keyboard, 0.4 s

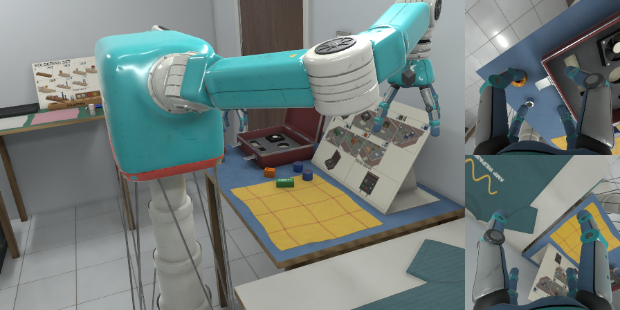R 333 276 801, 0 100 0, -34 0 94, 126, tips 0 -73 123, 72 0 123, 0 72 123, -72 0 123. L -32 511 1567, 1 100 0, 82 -1 57, 84, tips 0 52 123, 45 0 123, 0 -45 123, -46 0 123. Base. Camera 620, -3 37 93, 100 7 0

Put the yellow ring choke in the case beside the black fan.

L> a59 f27 s4 q6 j1 x19 thumb 0 -7 0 index -2 0 0 middle 0 5 0 ring 5 0 -1
